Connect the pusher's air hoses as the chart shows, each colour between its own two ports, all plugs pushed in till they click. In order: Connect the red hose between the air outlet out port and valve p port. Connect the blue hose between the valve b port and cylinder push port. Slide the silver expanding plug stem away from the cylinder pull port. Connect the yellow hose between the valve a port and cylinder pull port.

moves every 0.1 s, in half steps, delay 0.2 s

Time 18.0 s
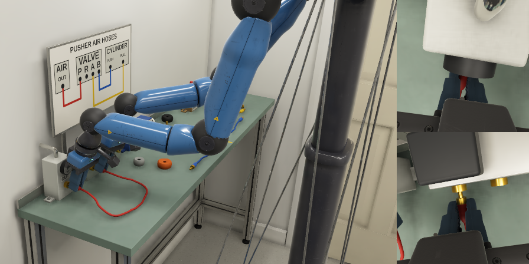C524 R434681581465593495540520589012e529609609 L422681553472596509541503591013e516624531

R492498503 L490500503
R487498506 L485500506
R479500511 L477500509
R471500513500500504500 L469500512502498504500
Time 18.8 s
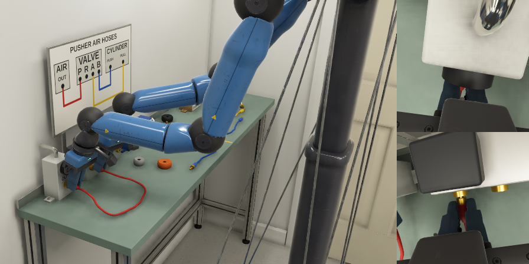C524 R432681582465594495540520590012e525607609 L420681553473596509541503591013e512624532

hold
R481500508500502504500 L479500507500500504500
R488500503500502502500 L488500503
R496500500 L496500500500500502500
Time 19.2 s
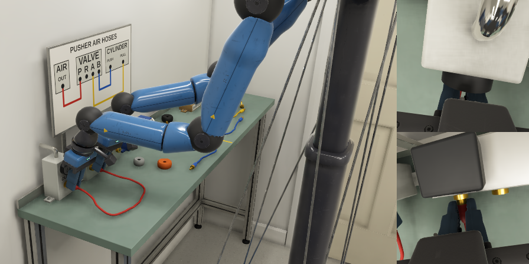C524 R432681582465594495540519590012e525606609 L420681553474596509541503591013e512623532

R504498500498500500500 L502498498500500500500
R504498500 L504498498
L502498500500500500500
hold
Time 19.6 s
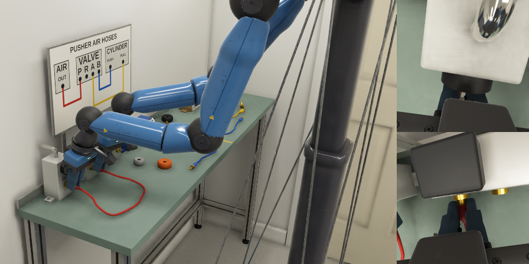C524 R432681582465594495540520589012e527608609 L420681553474596509541503591013e513624532

hold
R504500500500500500518 L502500498500500500518
hold
L504498498
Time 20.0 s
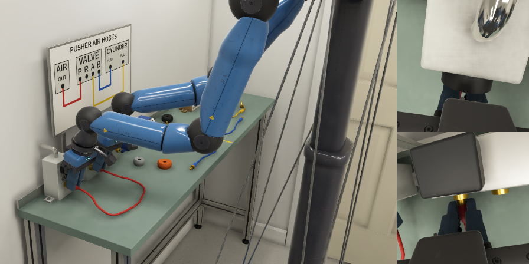C524 R432681582465594494540520589012e527608609 L420681553474596509541503591013e514624532

hold
hold
R502498500
hold
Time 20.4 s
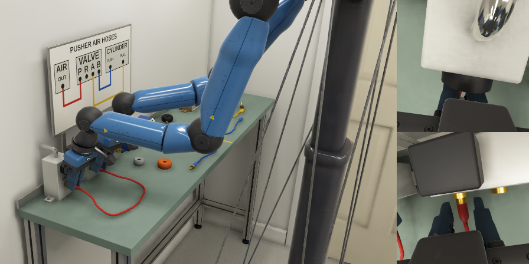C524 R433681582465594494540520589030e528609609 L420681553474596509541503591013e514624532

hold
hold
hold
R502492500 L502494500
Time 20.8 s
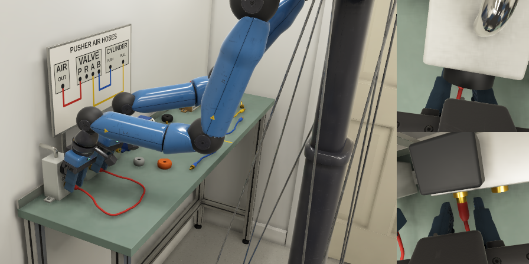C524 R433681582465594494540520589030e528609609 L420681553474596509541503591031e514624532

R504478498 L504480500
R512458497 L512456497
R522432495500502500500 L521432493500498500500
R539426507500508500500 L534428496500494500500
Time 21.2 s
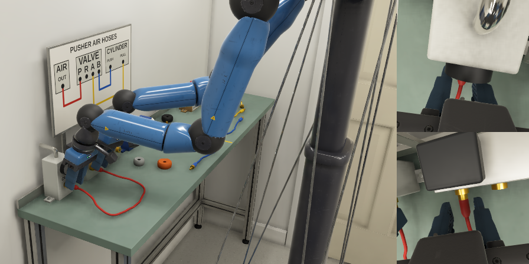C524 R433679582465594494540520589030e529609609 L421679553474596509541503591031e514624532

R556442528498514498500 L545442503502486500500
R568466550494520497500 L550464512504478500500
R573486570492524497500 L551484522506472499500
R574498584492528497500 L550498530506470499500
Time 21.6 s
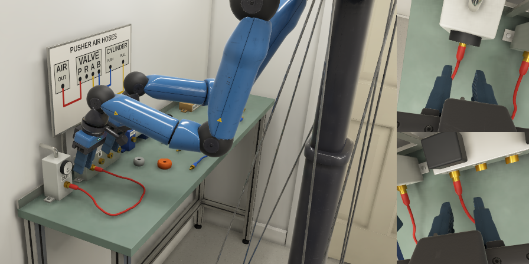C524 R441665584465594496545521587030e537615612 L427665552473596508536502593031e520625531

R573502586492530499500 L546500533506470499500
R571502586492530499500 L544500531508470499500
R569502586492530497500 L544500531508470499500
R568502584492530497500 L544500529508470499500
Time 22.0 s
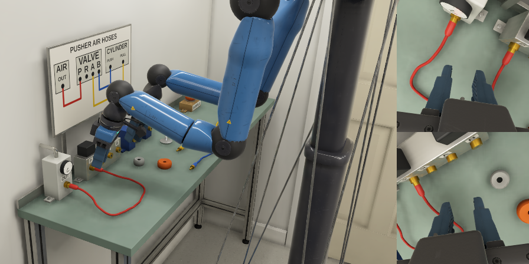C524 R459663603465594496564526573030e554623620 L439663559472596506511497599031e528626530

R569502586494530497500 L544500531508470499500
R569502586494530497500 L544500531506470499500
R569502586492530499500 L544500531506470499500
R569502586492530499500 L544500531508470499500
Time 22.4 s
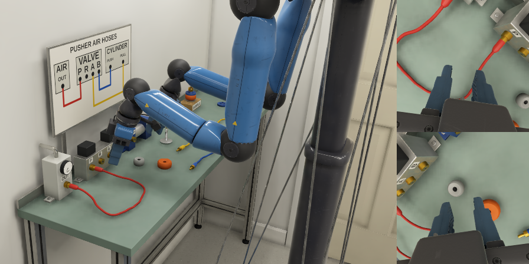C524 R474663622467594498578529555030e570626625 L449663566471595504488492599031e535627528

R568500584492530497500 L544500531508470499500
R569500586494530497500 L544500531508470499500
R569502586494528497500 L542500531508470499500
R568502584492528497500 L542500531506470499500
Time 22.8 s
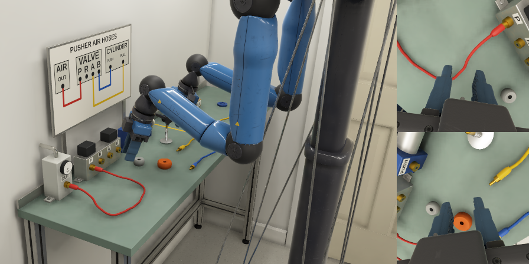C524 R489663641467594499589531534030e583627625 L459663573470595502466487593031e538627526

R569502586492530497500 L544500531506470497500
R569502586494530497500 L544500531508468499500
R569500586494530499500 L544500531508468499500
R569500586494530499500 L544500531508470499500
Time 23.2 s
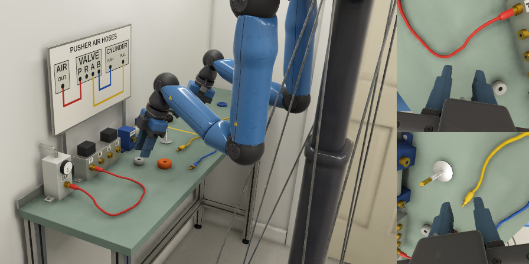C524 R502663657468595499594531514030e589626621 L467663579470595500447484583031e539627524

R569502586494530497500 L544498531508470499500
R569502586492530497500 L544500531506470499500
R569502588492530497500 L542500533506470499500
R569502588494528497500 L544500531508470497500
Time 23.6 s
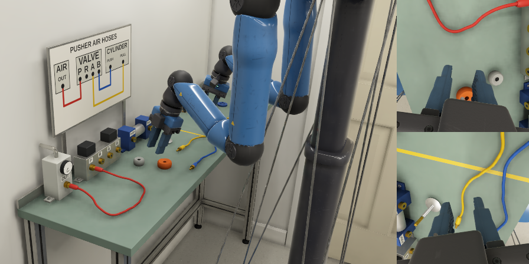C524 R519663678469595500595530488030e587626618 L478663587470595498427479565031e539627523

R566502585494528497500 L542500531508470497500
R559500574494524497500 L537500526506474499500
R543500553496518497500 L526500519504482500500
R526500533498512496500 L515500510502490500500
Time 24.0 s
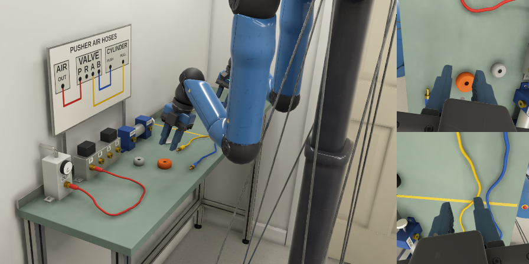C524 R534664696471596501590528467030e581627623 L487663594472596496414476546031e537627525

L506498503502496500500
R502498504
hold
L500500500
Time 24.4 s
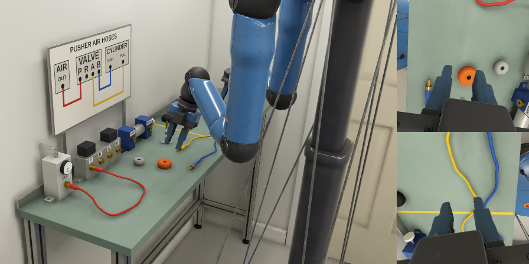C524 R538664702472596501588526460030e579627628 L490663596472596496412476540031e536627527

hold
hold
hold
hold
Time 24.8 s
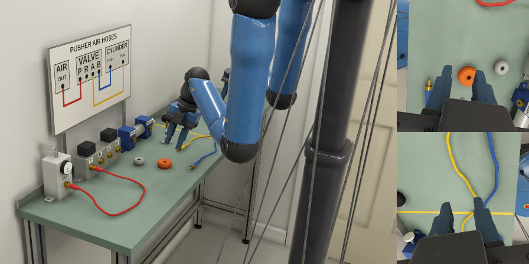C524 R538664702472596501588526460030e579627628 L490663596472596496412476540031e536627526

R500500500
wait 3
B498495500
B493487500
B489479500
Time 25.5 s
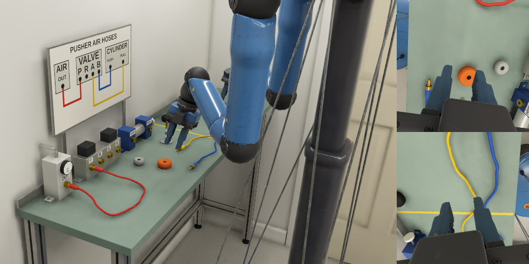C524 R538664703472596501588526460030e579627628 L490663596472596496412476540031e536627526

R509502505 B485472500
B483466500
B482464500
B482465500
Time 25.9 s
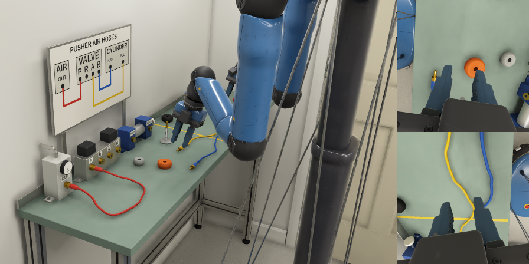C524 R545664708473596501588526460030e586627634 L497664601472596496411476540031e543627532

B483467500
B486472500
B489479500
B493488500
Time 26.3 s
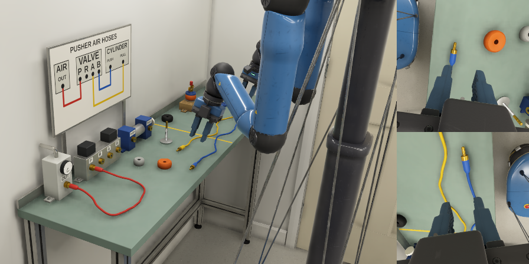C524 R560664720472596501588526460030e600627645 L511663613472596496412476540031e557627543

hold
hold
hold
hold
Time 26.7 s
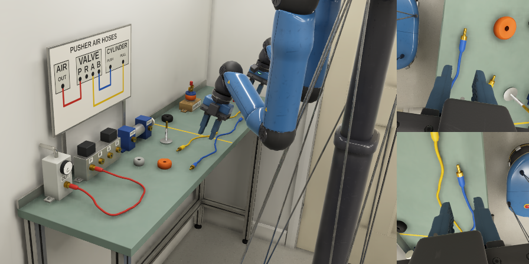C524 R566664724472596501588526460030e605627649 L517663617471596496412475540031e562627548

hold
hold
R500508502503500496496 L500510500496500498496
R494520503509502491500 L491528495492498497500
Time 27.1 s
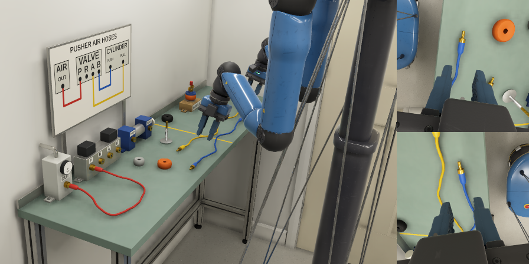C524 R564664723473596501588526460030e605627649 L516663616472596496411476540031e562627547

R486536504514502482500 L481550490485496492500
R482548504519504476500 L475568489480496488500
R483556506523504473500 L473574491478498488500
R485558508523504473500 L477572493479498490500
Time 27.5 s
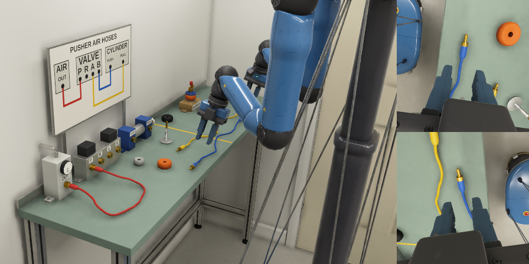C524 R564668724480598507589522461026e605627648 L515669616475596489410481540027e561627550

R487554508521504475500 L487558495485498496500
R489550507519504478500 L494544497494498497500
R492544503512502486500 L498530498
R496534500507500493500 L500518498500500500500
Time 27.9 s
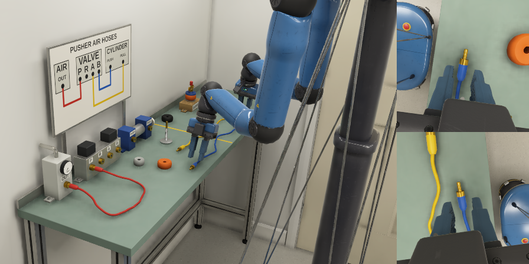C524 R560679726498598522591511461026e606627646 L510684614482595475409493540027e557626558

R498524498 L500508498
R500516498 L500502500
R500508500
hold
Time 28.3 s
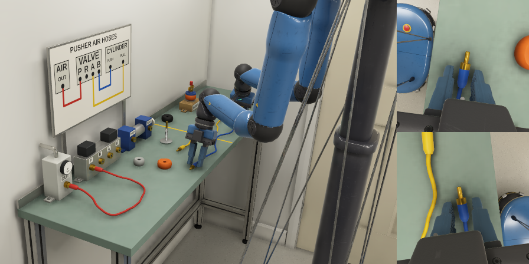C524 R558689726508595530592505460026e605627647 L509690614483595473408495540027e556626559

R500500500
hold
hold
hold
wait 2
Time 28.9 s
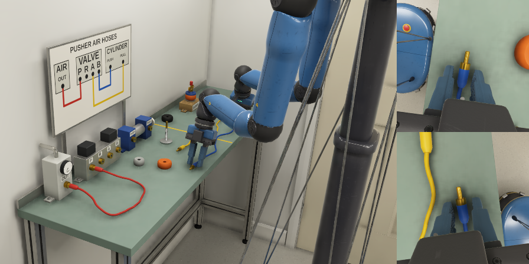C524 R558690726507595530592506460026e605627647 L509690614483595474408495540027e556626559

hold
R498500498 L500502498
R496500497500502500474 L498504496500500500474
hold
R500500498500500500500
R500500500
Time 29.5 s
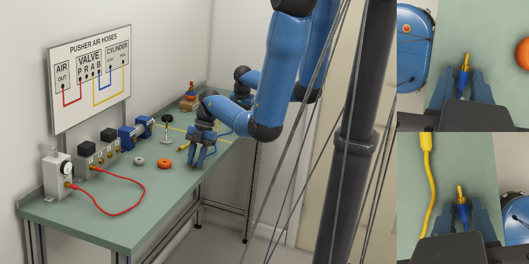C524 R558690726508595530591506460026e605627648 L509690613483595473408495540027e556626559

hold
hold
R500498500 L500498500
R500486500 L498486500504500503500
R500468500 L498468502511500507500
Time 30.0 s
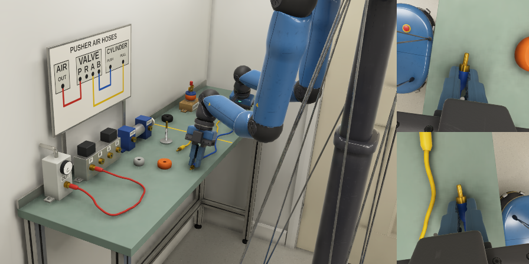C524 R558690726508595530591505460013e605627648 L509690613483595473408495540013e556626559

R500440498 L498442502515500506500
R498418496500498500500 L498420502515502508500
R484406486500492500500 L488406501513508510500
R468402472498484500500 L477402497509516511500
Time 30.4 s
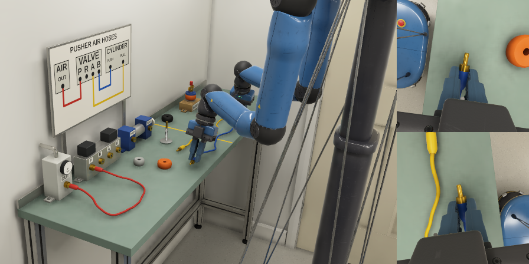C524 R558683726507595530591506460013e605627647 L508683614480596480409489539013e558626555

R455408459498476502500 L467408494505524509500
R444418450498470502500 L461418493501530510500
R435432443498466502500 L457430491499534510500
R430448438497464504500 L454444489495536509500
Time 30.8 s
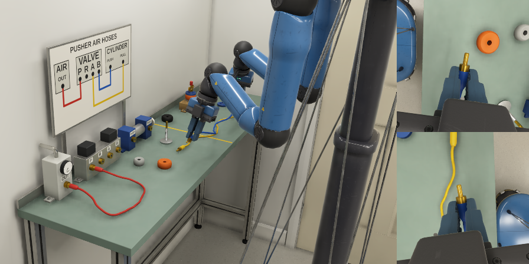C524 R553665721504595531594506468013e605627648 L505665614472595490414479546013e560627552

R428470434497462504500 L452466490493536507500
R428488434498462504500 L454486489491536505500
R430498436498464504500 L456496489488534503500
R432500436497464504500 L456498487488534501500
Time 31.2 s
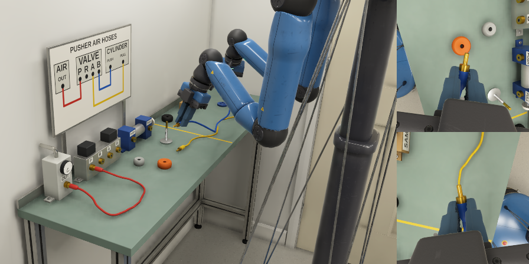C524 R537651707493595529600509497013e603627649 L494651611464593498432475569013e559627553

R432500436497464504500 L458500487488536497500
R432500436498464504500 L460500489485536496500
R432500436498464504500 L458500489487536495500
R430500434497462504500 L458500489489536495500
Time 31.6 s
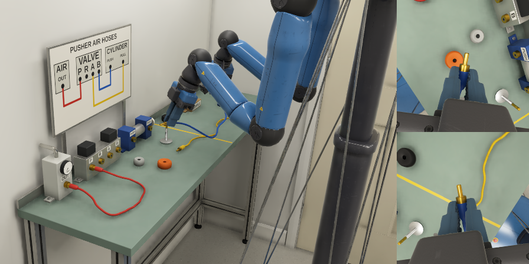C524 R522650693483595525597511523013e600626649 L485650608463593499454482587013e556626554

R429498432497462504500 L456498487491538495500
R429498432498462504500 L456498489496538497500
R429498432498462504500 L456500489498538498500
R429498432497462504500 L456500489498538498500
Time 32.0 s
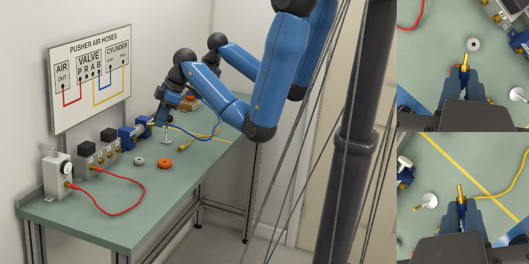C524 R509651680475595519588514546013e594626650 L477650606466594501476491597013e551626557

R431500432497462506500 L458500489500538500500
R431504432499462506500 L457504491500538500500
R432520434498464504500 L457518491500538500500
R434538433498464504500 L459536491500536502500
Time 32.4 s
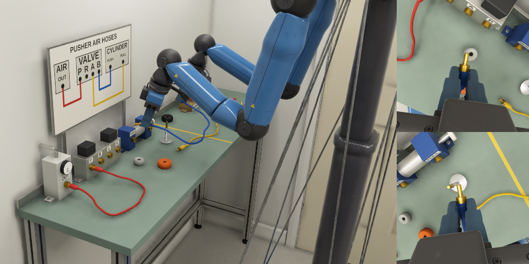C524 R494650665469594509570517569012e585624649 L467650604469595509505493600013e546625558

R443560444498468504500 L465560490500530502500
R457576457498476504500 L473576493500524500500
R477578475498486502500 L485576496502514500500
R493570489 L496570498500506502500
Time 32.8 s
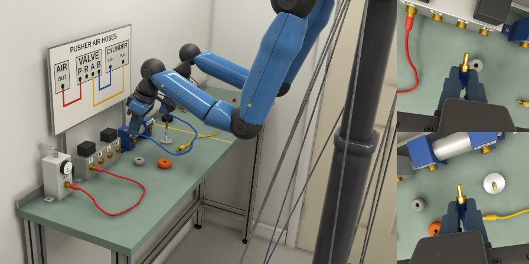C524 R479657650465594499548519586012e576622648 L458657602473595517532493594013e542624558

R500548500 L502550500
R502528504 L502526502
R502512502 L502510500
hold
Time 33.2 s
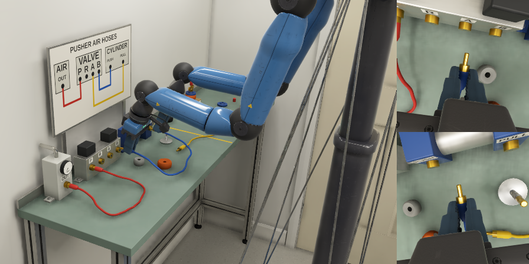C524 R474673645464593495540520589012e575622647 L454674601474595519541493591013e543624557

hold
hold
hold
R493500495 L501500510
